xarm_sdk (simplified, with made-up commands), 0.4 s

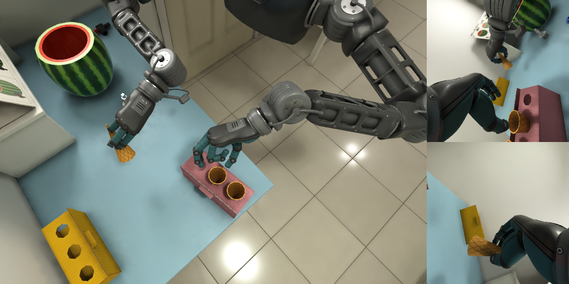R 669 -21 169, 64 -36 -67, 75 48 46, 20, tips 15 28 124, 24 64 126, 7 62 124, -10 42 56. L 561 211 172, 54 12 -83, -59 76 -28, 54, tips 15 -12 124, 24 -81 125, 6 -81 125, -10 -40 66. Base. Camera 718 328 745, -31 -25 -92, -63 78 1
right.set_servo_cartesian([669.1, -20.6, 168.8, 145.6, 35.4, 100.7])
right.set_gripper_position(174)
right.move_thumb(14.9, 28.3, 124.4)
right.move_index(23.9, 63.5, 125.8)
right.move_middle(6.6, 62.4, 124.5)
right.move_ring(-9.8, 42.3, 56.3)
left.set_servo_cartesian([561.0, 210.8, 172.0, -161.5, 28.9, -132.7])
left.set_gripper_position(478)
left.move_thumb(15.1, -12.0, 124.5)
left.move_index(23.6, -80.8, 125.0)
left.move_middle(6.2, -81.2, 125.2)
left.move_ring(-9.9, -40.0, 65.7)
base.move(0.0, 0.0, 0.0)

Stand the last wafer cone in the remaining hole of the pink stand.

right.set_servo_cartesian([657.9, 16.5, 193.2, 135.5, 20.5, 97.3])
right.set_gripper_position(43)
right.move_thumb(15.7, 37.9, 122.2)
right.move_index(22.9, 58.3, 124.2)
right.move_middle(6.4, 60.0, 123.4)
right.move_ring(-9.7, 41.5, 56.9)
left.set_servo_cartesian([574.1, 212.8, 199.9, -155.7, 11.8, -129.7])
left.set_gripper_position(479)
left.move_thumb(15.1, -11.7, 124.5)
left.move_index(23.5, -81.0, 125.0)
left.move_middle(6.2, -81.6, 125.2)
left.move_ring(-10.2, -40.3, 65.7)
